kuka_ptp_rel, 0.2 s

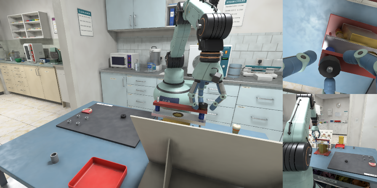R joints -22 37 71 -2 67 127, 555 228 1062, 0 1 -100, -25 -97 -1, 44, tips 0 -30 147, 26 15 146, -26 15 146. Torso joints 308. Base. Camera 1071 222 1262, -86 -39 -32, -41 91 0

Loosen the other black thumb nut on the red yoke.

PTP_REL {A1 -0.07, A2 -0.04, A3 0.09, A4 -0.26, A5 -0.12, A6 23.69}
GRIP(24.3)
SET_thumb({thumb_x 0.0, thumb_y 11.3, thumb_z 0.0})
SET_index({index_x -10.2, index_y -6.0, index_z 0.0})
SET_middle({middle_x 9.0, middle_y -5.2, middle_z 0.0})
